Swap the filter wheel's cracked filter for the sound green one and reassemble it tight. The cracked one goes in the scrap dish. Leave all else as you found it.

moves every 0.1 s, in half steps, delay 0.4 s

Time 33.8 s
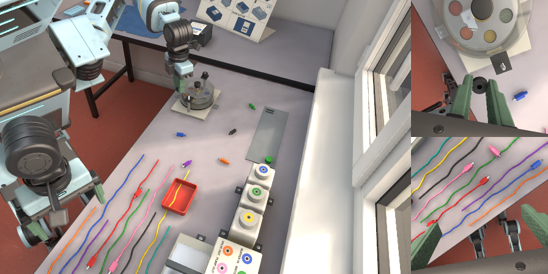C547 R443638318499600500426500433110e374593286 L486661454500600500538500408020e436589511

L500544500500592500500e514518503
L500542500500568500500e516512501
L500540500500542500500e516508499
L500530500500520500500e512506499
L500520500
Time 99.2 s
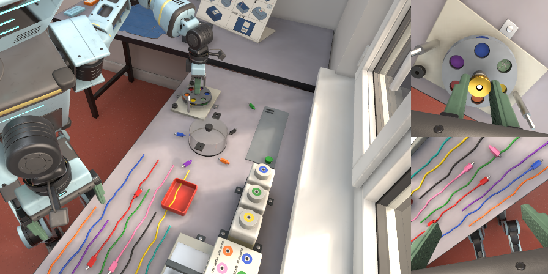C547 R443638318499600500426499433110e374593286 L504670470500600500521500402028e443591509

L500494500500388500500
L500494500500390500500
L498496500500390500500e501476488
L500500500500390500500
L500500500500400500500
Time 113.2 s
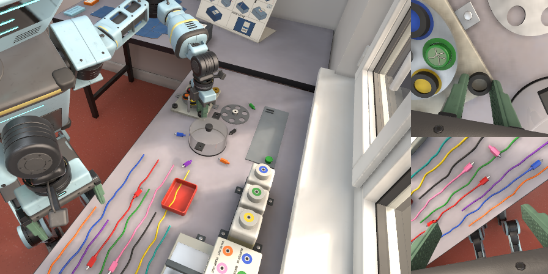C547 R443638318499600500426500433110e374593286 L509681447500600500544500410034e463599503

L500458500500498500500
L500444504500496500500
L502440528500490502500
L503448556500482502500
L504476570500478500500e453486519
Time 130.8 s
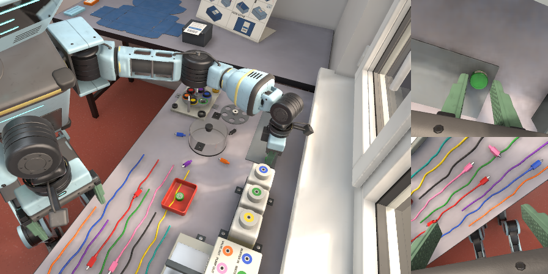C547 R443638318499600500426499433110e374593286 L566681395500600500473500404032e503626439

L500500500500500500494
L500500500500500500494
hold
hold
L500500500500500500494
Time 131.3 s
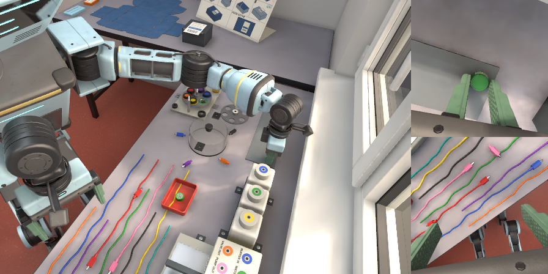C547 R443638318499600500426499433110e374593286 L566682395500600500473500404024e503627439

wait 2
L500488500
L498472502500498500500
L496448506500494500500
L489436515500490500500
L468446538500484500500
L447466563500478500500
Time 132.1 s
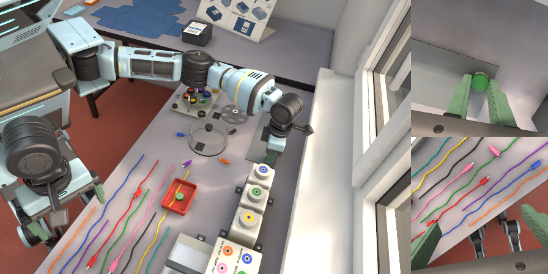C547 R443639318499600500426499433110e374593286 L566679395500600500474500404023e503625440

L438480576500474500500
L434486578500470502500
L434490578500466502500
L434490580500464502500
L434492580500466502500
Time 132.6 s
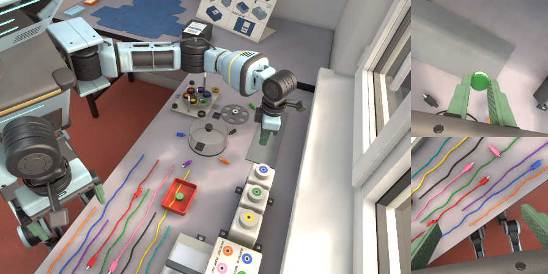C547 R443638318499600500426500433110e374593286 L556667407501600500490500400023e500622459

L434494578498466502500
L432496580498464502500
L434496580500464502500e430484578
L434496580500464502500e428492570
L436498578500466502500
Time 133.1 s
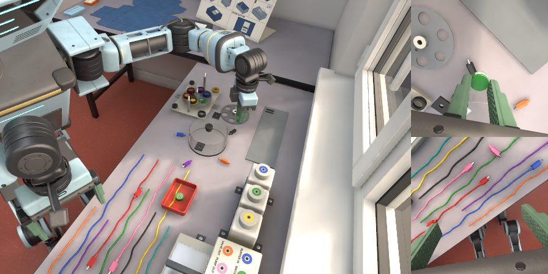C547 R443638318499600500426500433110e374593286 L538664429501600500522500402023e486618485

L434502578500470502500
L436506576500474502500
L446516567500478500500
L457528552500484500500e434496532
L476534529500490500500e463504516
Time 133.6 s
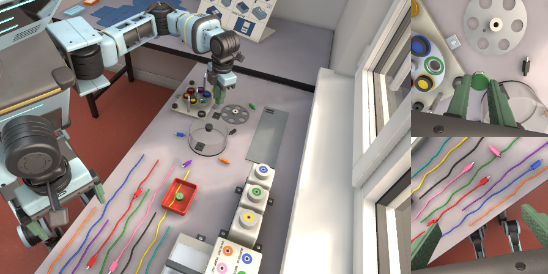C547 R443638318499600500426500433110e374593286 L520663450500600500552500415023e466614504

L493530510
L500520502
L502512500
hold
hold
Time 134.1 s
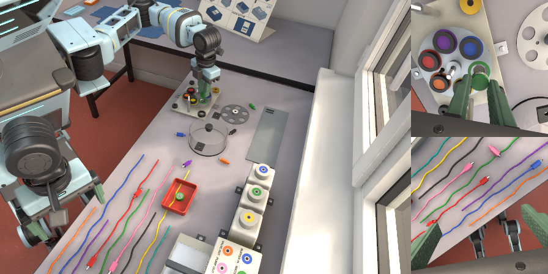C547 R443638318499600500426500433110e374593286 L510670462500600500563500422023e451613511

hold
L500506500
L500514500
L500516500
L500514500
L500512500
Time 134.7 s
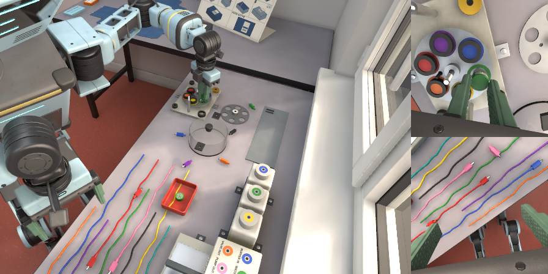C547 R443638318499600500426499433110e374593286 L511672462500600500563500422023e452613511

L500512500
L502508500
L504506498
L502504502
L500506504
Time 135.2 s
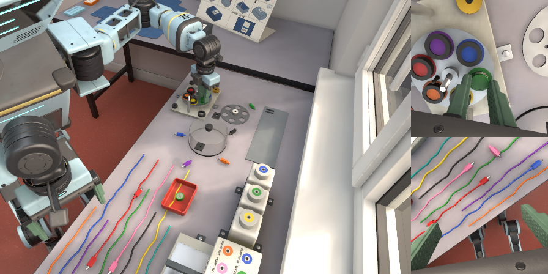C547 R443638318499600500426499433110e374593286 L511676462500600500563500422023e452613511

L498506500
L500508496
L502508500
L504506504
L500506504
